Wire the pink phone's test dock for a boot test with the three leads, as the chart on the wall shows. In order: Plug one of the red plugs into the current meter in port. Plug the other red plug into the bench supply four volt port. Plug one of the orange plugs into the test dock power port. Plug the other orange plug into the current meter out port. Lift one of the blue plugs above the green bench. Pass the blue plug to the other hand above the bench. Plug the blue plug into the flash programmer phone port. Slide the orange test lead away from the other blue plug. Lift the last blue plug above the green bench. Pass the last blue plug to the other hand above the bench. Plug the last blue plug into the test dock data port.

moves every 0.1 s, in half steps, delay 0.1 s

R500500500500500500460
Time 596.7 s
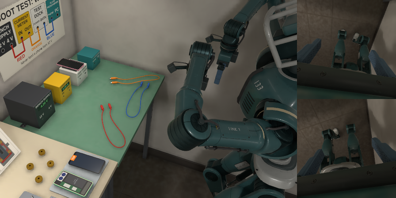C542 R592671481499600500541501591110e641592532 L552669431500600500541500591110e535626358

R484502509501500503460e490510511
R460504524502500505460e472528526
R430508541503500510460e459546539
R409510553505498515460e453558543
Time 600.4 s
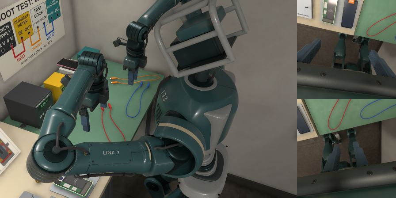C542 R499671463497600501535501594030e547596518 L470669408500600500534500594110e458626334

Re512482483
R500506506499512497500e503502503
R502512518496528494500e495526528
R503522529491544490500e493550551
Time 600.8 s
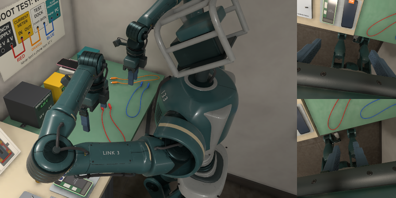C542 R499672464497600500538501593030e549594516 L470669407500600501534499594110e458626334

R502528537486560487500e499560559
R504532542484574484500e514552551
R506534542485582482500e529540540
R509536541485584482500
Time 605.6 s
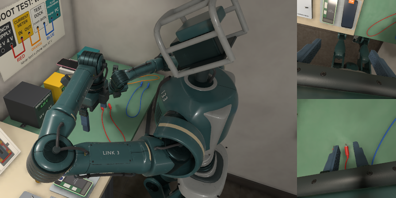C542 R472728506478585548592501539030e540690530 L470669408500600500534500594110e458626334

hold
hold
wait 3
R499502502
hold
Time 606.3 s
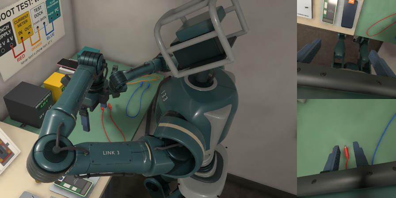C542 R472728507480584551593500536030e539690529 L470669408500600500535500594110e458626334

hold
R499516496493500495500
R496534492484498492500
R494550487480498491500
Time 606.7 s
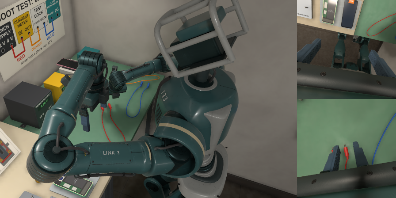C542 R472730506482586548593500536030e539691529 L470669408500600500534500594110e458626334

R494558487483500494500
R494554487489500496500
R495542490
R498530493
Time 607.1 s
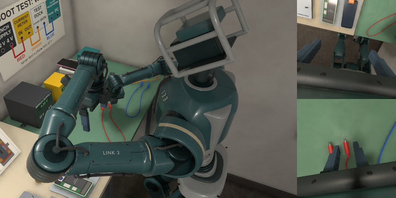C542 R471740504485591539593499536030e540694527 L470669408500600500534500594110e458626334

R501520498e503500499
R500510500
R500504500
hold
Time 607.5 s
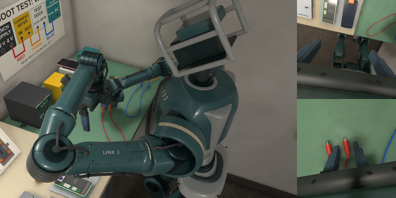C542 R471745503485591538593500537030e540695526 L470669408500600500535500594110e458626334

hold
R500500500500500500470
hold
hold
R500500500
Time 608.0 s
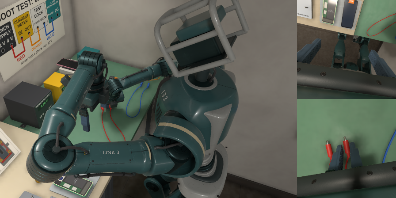C542 R470745503485591538593500537016e540695526 L470669408500600500534500594110e458626334

hold
hold
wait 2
R496480501500498500500
R490460503498496499500
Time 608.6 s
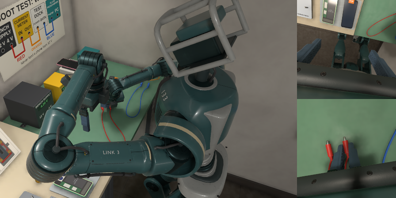C542 R471745503485591538593499537011e540695526 L470669408500600500534500594110e458626334

R472442507496482499500
R452438511497466497500
R430444518497452497500
R414458523496444499500
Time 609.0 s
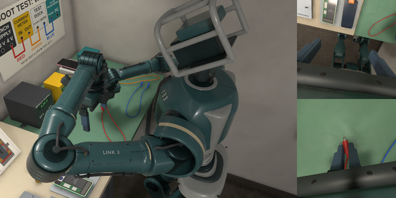C542 R463733505480592534585499553011e537691528 L470669408500600500534500594110e458626334

R402472525497440501500
R400486524499440502500
R407500525501444503500e467478493
R416508523503452503500
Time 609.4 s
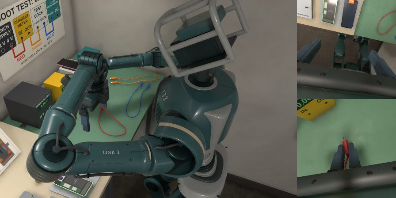C542 R443727510468592521555500583011e531684528 L470669408500600500534500594110e458626334

R432514519502466505500
R449518514501478503500
R464516511
R477512507
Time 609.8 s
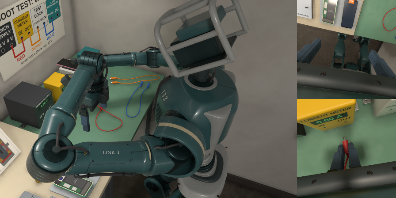C542 R429730514462591514535500594011e524682525 L470669408500600500534500594110e458626334

R490508503
hold
R500502500
hold
R499500497500498500500
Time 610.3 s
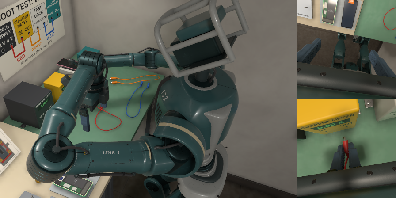C542 R427731515462591515535500594011e522683523 L470669408500600500535500594110e458626334

R492502487
R483506475
R474512465499500502500
R470514464
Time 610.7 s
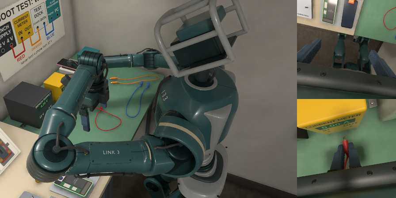C542 R425732512461591514534500594011e520683522 L470669408500600500534500594110e458626334

R473514474
R478510484
R486508493
R489504500
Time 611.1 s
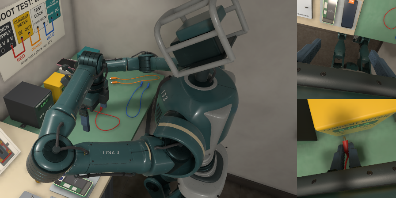C542 R420735507461591514534500594011e515684516 L470669408500600500534500594110e458626334

R490504503
R491504501
R493502502
R496502501
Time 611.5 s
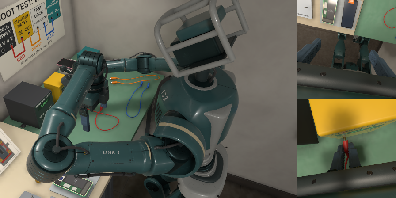C542 R418736507461591514534500594011e513684514 L470669408500600500535500594110e458626334

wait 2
R497502501
R495500502
R492500504
R490500503
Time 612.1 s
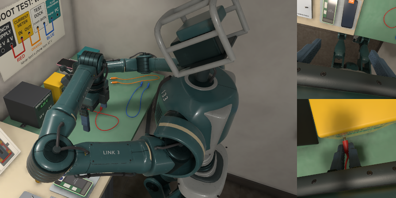C542 R417736507461591514534500594011e513684514 L470669408500600500535500594110e458626334

R488500504
R488502504
R486502504
R485502505
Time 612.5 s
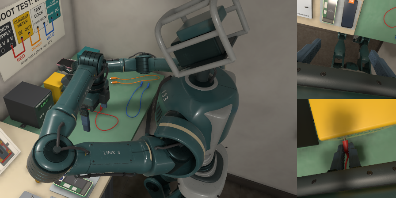C542 R417736507462591514534500594011e512683513 L470669407500600501535500594110e458626334

R485502505
R488502504
R488500504
hold
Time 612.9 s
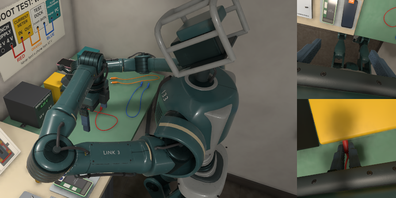C542 R416736507462591514534500594011e511683512 L470669407500600501534500594110e458626334

R488502504501500503500
hold
hold
R497500501499500502500
R503500499
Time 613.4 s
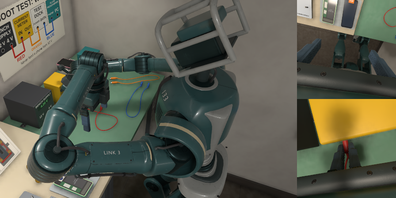C542 R416736507462592514534500594011e511683512 L470669407500600501534500594110e458626334

R505500498500500500500
hold
hold
R501500498499500497514
R500500500
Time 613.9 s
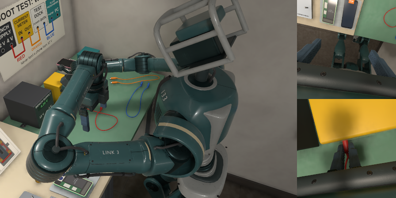C542 R416736507462591514534500594011e512683513 L470669408500600500534500594110e458626334

R497500501500500500500
hold
hold
hold
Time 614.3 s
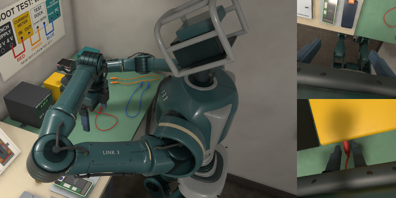C542 R416736507462592514534500594025e511683512 L470669408500600500534500594110e458626334

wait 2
R509478499500500500505
R518456496500502500500e514484526
R539438492498510499500e523480538
R563434490499522497500
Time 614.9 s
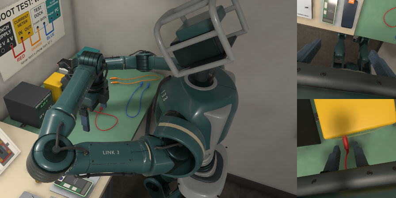C542 R418730507462591514536500593030e513682515 L470669408500600500534500594110e458626334

R589444489499542497500
R606466488498558495500
R612492488499566497500
R610512490501568498500e536524517
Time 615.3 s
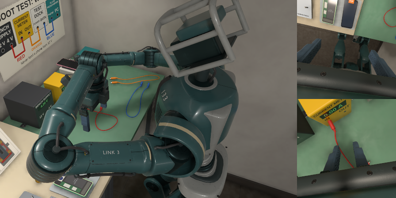C542 R438720504471593523564501577030e520681523 L470669408500600501534499594110e458626334

R599530490502566501500
R583544493504558501500
R561550496506546502500
R541550497504534501500
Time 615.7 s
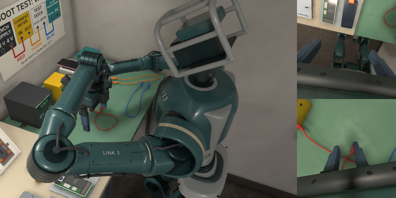C542 R457727502483592535591500542030e528687525 L470669408500600500534500594110e458626334

R522540497502520501500
R509528499502510501500
R503514499
R501506498
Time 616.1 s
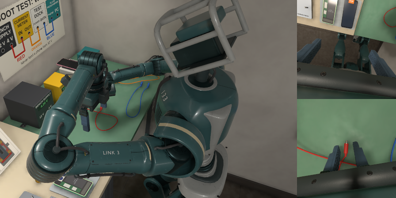C542 R461734502487591539596501530030e531692523 L470669408500600500534500594110e458626334

hold
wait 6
R497508497
R496518494
R496528494
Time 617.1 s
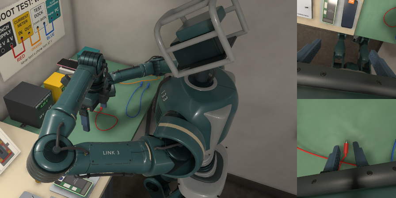C542 R461736502487591539596501529030e530693523 L470669408500600500535500594110e458626334

R496532494
R496532494
R498526495
R499518497
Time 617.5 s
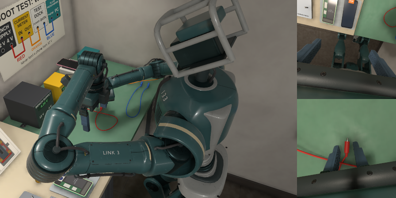C542 R460741501488591539596500529030e530695521 L470669408500600500534500594110e458626334

R500510500e497496501
R500504500
hold
R501502498
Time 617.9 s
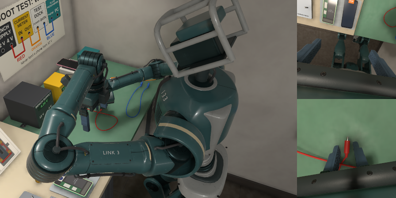C542 R460745500488591539596500529030e530695520 L470669408500600500534500594110e458626334

hold
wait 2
R500500500501500498470
hold
hold
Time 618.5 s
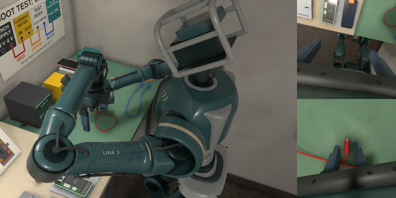C542 R460745500488591539596500529024e530695520 L470669408500600500534500594110e458626334

hold
hold
hold
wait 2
R496480499500498500500
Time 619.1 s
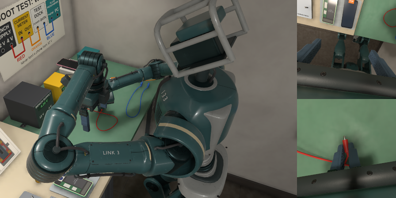C542 R460745500488591539596500529011e530695520 L470669408500600500534500594110e458626334

R491458497498494499500
R472440488496480499500
R452436481495464496500
R431442472495450496500
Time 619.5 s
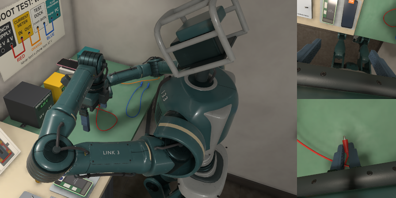C542 R456735498485592536592500539011e528693521 L470669408500600500534500594110e458626334

R416456467496440499500
R408470466498436499500
R406482467497436501500
R408494472499442504500
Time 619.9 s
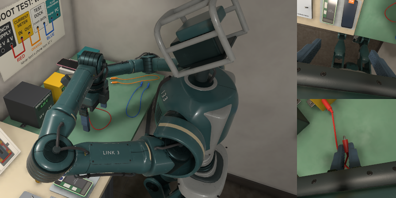C542 R438727491473593525567499575011e518686518 L470669408500600500534500594110e458626334

R414504479502448505500e466480475
R428514488502460505500e471486475
R444516495501474503500e478490478
R462516499501488503500
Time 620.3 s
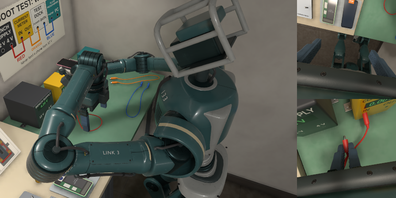C542 R423727488464592516540500592011e511682512 L470669408500600500534500594110e458626334

R476514502501496503500
hold
R497504501
hold
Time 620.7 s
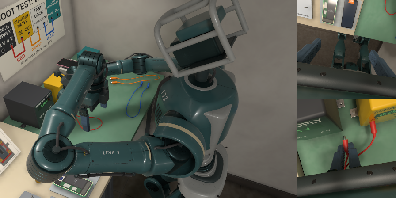C542 R417730488462591514534500594011e508682509 L470669408500600500535500594110e458626334

hold
R494504487
R485510476
R478516467
R476518466501498503500
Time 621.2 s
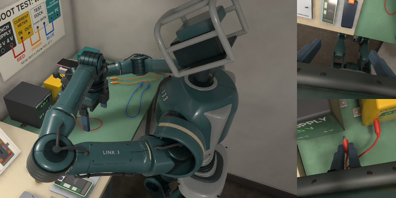C542 R415731485462591514535500594011e506682507 L470669408500600500534500594110e458626334

R478516473
R482512485
R485508495
R489506500
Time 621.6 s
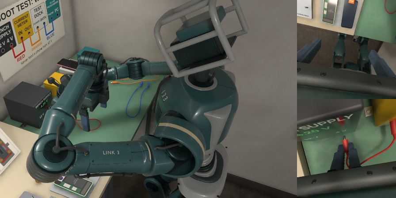C542 R411734480461591515534500594011e503682500 L470669408500600500534500594110e458626334

R491506501
R490504503
hold
R496502501
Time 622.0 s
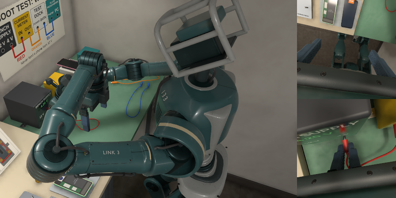C542 R409736480461591515534500594011e501682497 L470669408500600500535500594110e458626334

hold
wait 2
R496500501
R493500502498500499500
R490500503
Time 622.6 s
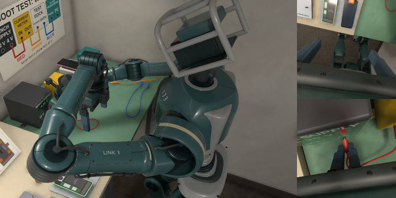C542 R408736480461591515534500594011e501682497 L470669408500600500535500594110e458626334

R490500503
R488500504
R486500504
R485500505
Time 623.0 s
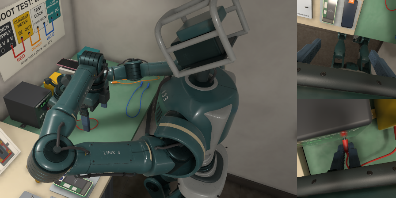C542 R408735481462592514534500594011e500681496 L470669408500600500535500594110e458626334

R485500505
R483500505
R488500504
hold
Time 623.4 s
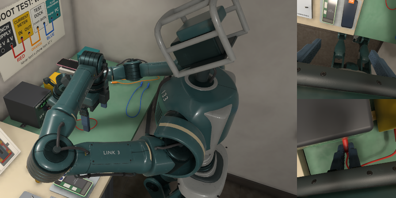C542 R407735481463592514534500594011e500681495 L470669407500600500534500594110e458626334

hold
R496500501499500502500
R503500499500500500500
R505498498
hold
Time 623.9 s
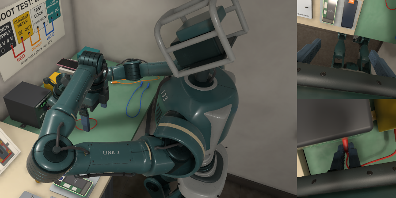C542 R407735481463592514534500594011e500681495 L470669408500600500534500594110e458626334

hold
R501498498501500498514
R500498500
hold
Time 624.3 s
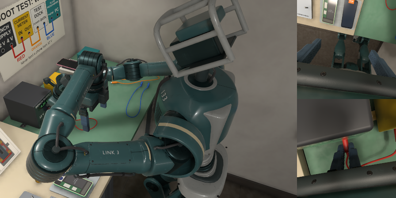C542 R407735481463592514534500594015e500681495 L470669408500600500534500594110e458626334

R499502502498500499500
hold
hold
hold
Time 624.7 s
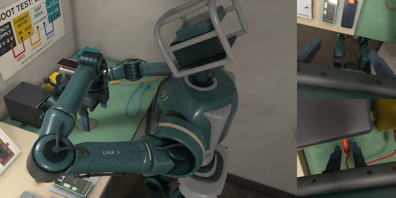C542 R407735481463592514534500594025e500681495 L470669408500600500534500594110e458626334

hold
hold
R508480503500500500505
R519458507
R536444525499496502500
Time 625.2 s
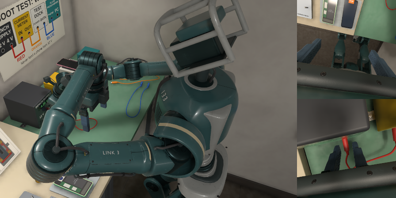C542 R408733481463592513534500594030e500681496 L470669408500600500534500594110e458626334

R553446544499492502500
R567454564499488502500e562494596
R575464575499484502500e576492598
R579476583499482502500e585496591
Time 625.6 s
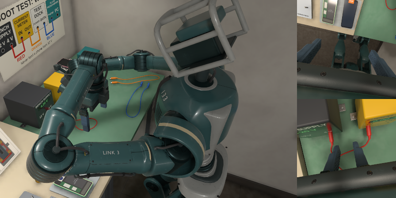C542 R420722491460591511528501596030e509680512 L470669408500600501535499594110e458626334

R578484587499482504500e594496584
R577492588499482504500
R577498588499480504500
R578502587499480504500
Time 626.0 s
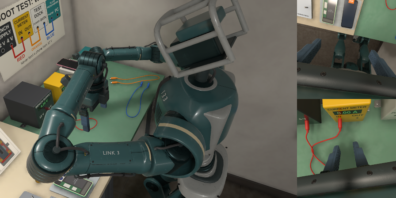C542 R436718510456590505515502599030e529678530 L470669408500600501534499594110e458626334

R576506586499480504500
R574512585501480504500
R573516587501480504500
R573522587500480506500
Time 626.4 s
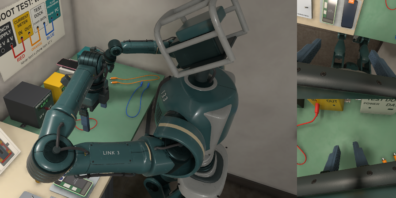C542 R452720528452588498500502600030e551675540 L470669408500600501534499594110e458626334

R572526585500480506500
R565532576500480506500
R555536566500482506500
R542538551500484506500
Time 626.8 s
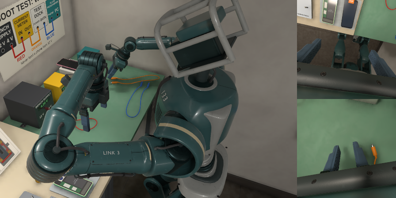C542 R467726546448585491485501599030e569670543 L470669408500600501534499594110e458626334

R530538536501488504500
R516532520501492503500
R507526509
R504514501
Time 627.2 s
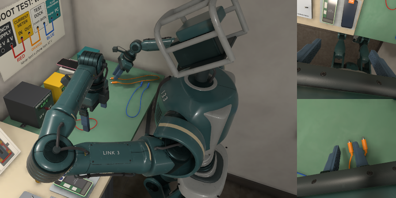C542 R472733553446584488478500598030e574670543 L470669408500600500534500594110e458626334

hold
R500500500
hold
R500502500
R499510502
R499520504
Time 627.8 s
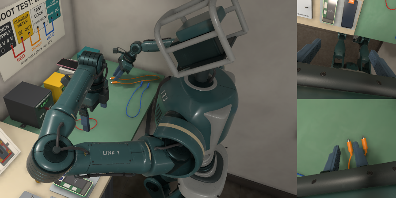C542 R473735553447584488478500598030e574670542 L470669408500600500534500594110e458626334

R499524504
R498524506
R499524504
R499524502e492504499
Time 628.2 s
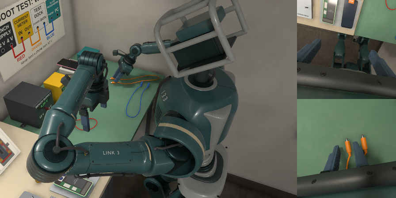C542 R472739554447584488478500598030e572673542 L470669408500600500535500594110e458626334

R499518502
R497510501
R500506500
hold
